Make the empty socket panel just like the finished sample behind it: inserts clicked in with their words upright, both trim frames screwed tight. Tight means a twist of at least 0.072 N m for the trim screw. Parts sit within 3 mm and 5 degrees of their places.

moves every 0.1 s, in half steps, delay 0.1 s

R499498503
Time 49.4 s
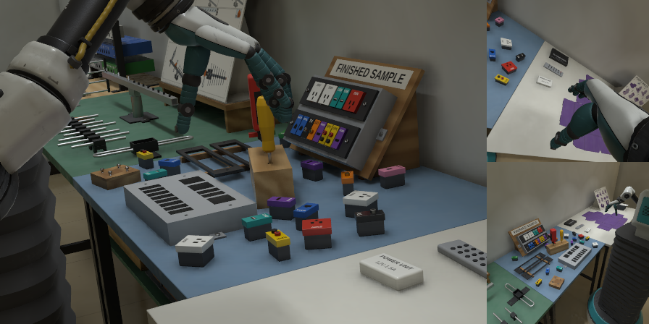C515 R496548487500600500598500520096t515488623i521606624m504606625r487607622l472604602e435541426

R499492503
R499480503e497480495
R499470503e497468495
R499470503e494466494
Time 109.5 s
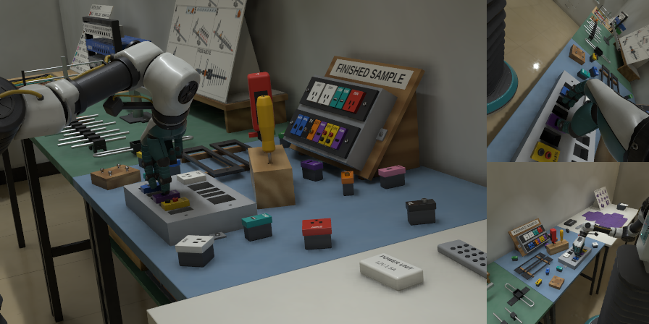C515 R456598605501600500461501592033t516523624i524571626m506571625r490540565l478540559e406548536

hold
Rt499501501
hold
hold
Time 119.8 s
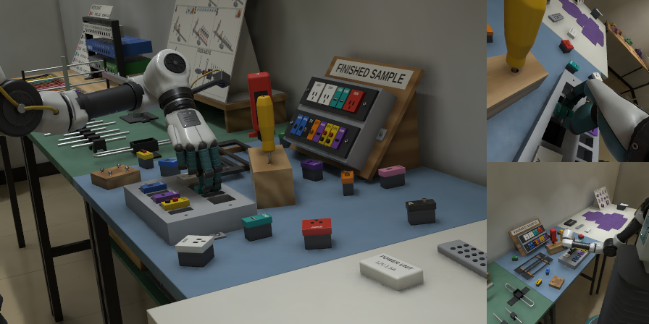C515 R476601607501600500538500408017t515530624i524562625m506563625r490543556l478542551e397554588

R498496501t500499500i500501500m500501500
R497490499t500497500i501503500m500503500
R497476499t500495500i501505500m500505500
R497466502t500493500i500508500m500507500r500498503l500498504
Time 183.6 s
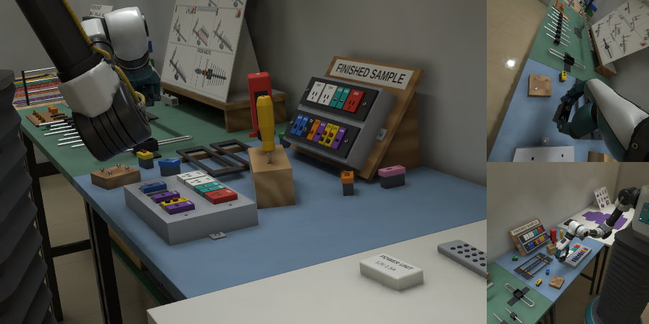C515 R441579653500600500494500600040t515520624i523575626m507575625r490543556l478542551e447558555

hold
hold
R491496489500490500500
R482498478500480500500
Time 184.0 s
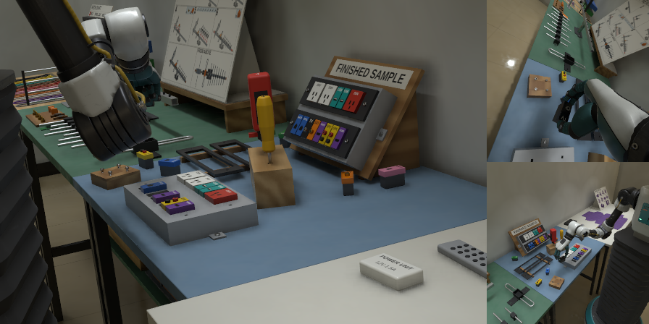C515 R441579653500600500494500600040t515520624i523575626m507575625r490543556l478542551e447558555

R468498459500462500500
R456498443500444500500
R449496431500432500500
R444496426500428500500
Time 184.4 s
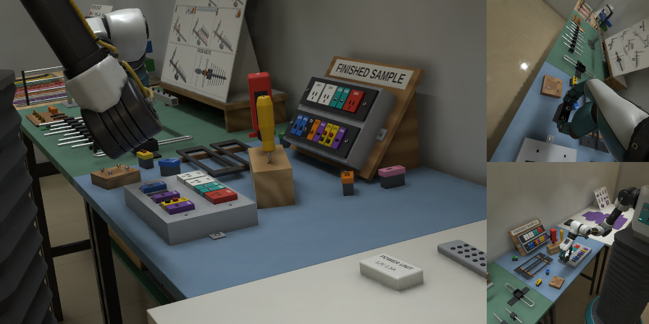C515 R435579644500600500464500593040t515520624i523575626m507575625r490543556l478542551e456554546

R443498425500426500500
R448500426498426501500
R472502435498426501500
R501508443498426501500
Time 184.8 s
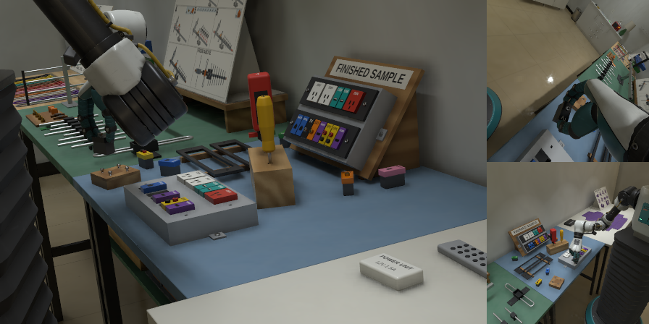C515 R425579629501600501423500564040t515520624i523575626m507575625r490543556l478542551e467546541

R535514453498428501500
R559518462498432501500
R575520466498432501500
R581520467498428501500
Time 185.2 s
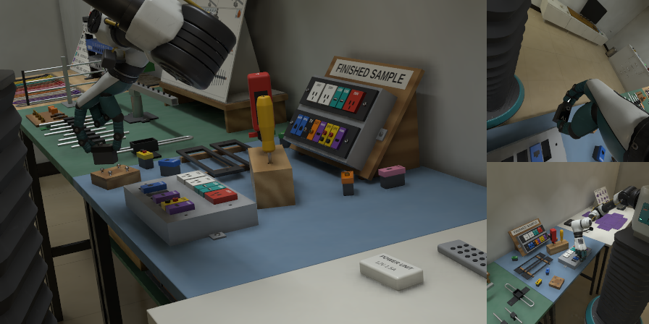C515 R433582619501600501402501519040t515520624i523575626m507575625r490543556l478542551e488523545

R581520467498430501500
R577522470498432501500
R560526475498446501500
R541530482498462501500
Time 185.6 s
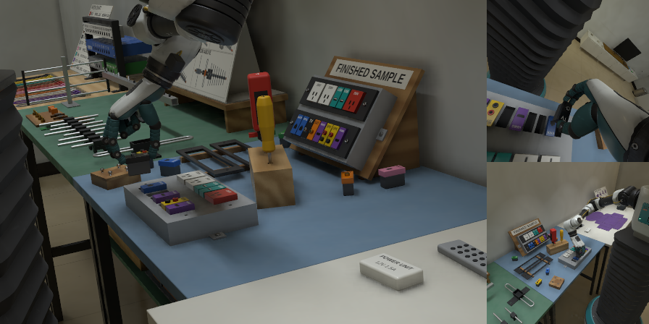C515 R449587613500600500404500472040t515520624i523575626m507575625r490543556l478542551e489520549

R522524489499480498500
hold
hold
hold
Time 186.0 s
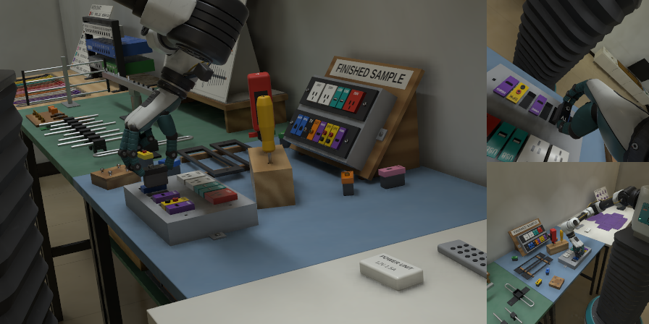C515 R453591611500600500408500460040t515520624i523575626m507575625r490543556l478542551e487525549

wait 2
R499498503
R499500503
hold
R498498501
